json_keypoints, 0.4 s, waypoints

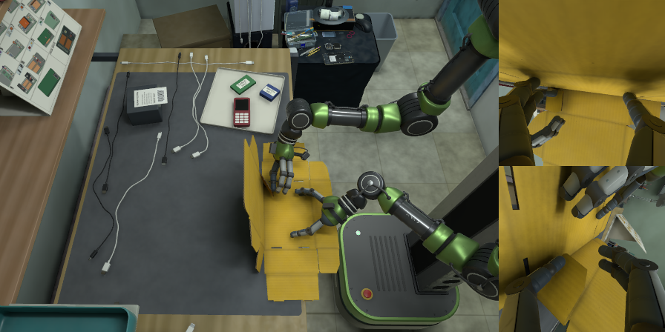R 551 -58 850, 16 88 -46, -32 48 82, 49, tips 0 -33 145, 12 32 147, -12 32 147. L 488 10 819, 81 -19 -55, 19 98 -7, 121, tips 0 71 145, 12 -68 146, -12 -66 147. Base. Camera 623 476 1890, 1 -51 -86, -100 -1 -1
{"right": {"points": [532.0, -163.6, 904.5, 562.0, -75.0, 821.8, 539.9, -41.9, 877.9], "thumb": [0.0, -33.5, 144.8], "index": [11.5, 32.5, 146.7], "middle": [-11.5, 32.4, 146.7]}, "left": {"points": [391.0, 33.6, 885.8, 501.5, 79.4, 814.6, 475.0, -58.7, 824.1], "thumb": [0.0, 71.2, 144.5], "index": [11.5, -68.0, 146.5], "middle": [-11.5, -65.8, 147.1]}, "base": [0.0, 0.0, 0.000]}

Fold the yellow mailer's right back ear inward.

{"right": {"points": [534.0, -167.2, 903.7, 563.7, -77.4, 822.2, 541.4, -45.1, 878.8], "thumb": [0.0, -33.3, 145.8], "index": [11.5, 32.8, 146.8], "middle": [-11.5, 32.8, 146.8]}, "left": {"points": [392.1, 36.0, 873.4, 499.8, 73.5, 800.2, 475.3, -49.7, 809.2], "thumb": [0.0, 65.5, 146.6], "index": [11.5, -65.7, 147.4], "middle": [-11.5, -65.9, 147.4]}}
